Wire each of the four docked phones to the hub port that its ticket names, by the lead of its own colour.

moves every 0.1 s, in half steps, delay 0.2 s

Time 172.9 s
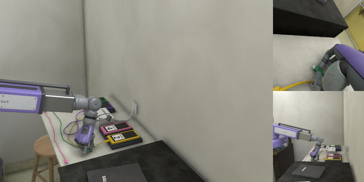C524 R450699519505599513465514407000t518537604i520558602m507532571r492528565l483531557e432639530

R500478500
R498470500
R494460501500498498500t501510494i501493496m500500501
R489450504500494498500
R487444520503484494500
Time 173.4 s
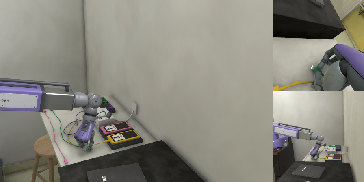C524 R450694519505599513465514407000t518537605i520557603m507533570r492529565l483531557e432636530

R486444536505474493500
R484450550505466493500
R483458556505464493500
R480466560505462493500
R480476560505462495500
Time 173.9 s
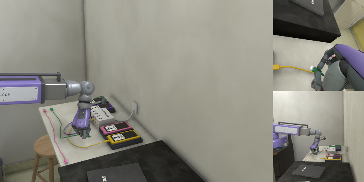C524 R447682526507598516481517403000t518537605i520556602m507532570r492529565l483531557e424625534

R480480560505460497500
R478484559505460497500
R476486559507462497500
R476486563507462497500
R473486567507460497500
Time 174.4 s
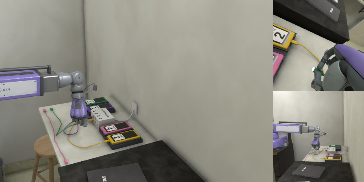C524 R442676544504597522519521404000t518537605i520556602m507532570r492529565l483531557e412619543

R470488572506460499500
R465490578506462499500
R463490583506464499500
R458492585506464499500
R458494585506464499500
